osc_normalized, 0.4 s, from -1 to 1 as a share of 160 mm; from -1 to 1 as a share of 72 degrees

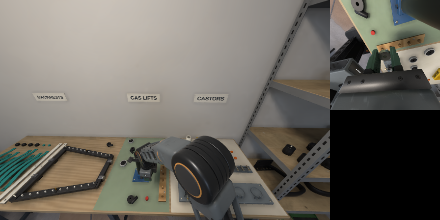R 380 266 155, 0 0 -100, 100 -9 0, 27. Base. Camera 31 168 766, 87 2 -49, 2 -100 0

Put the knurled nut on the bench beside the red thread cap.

[0.006, 0.001, -0.548, 0.005, 0.005, -0.433, 1.00, 0.000, 0.000, 0.000]
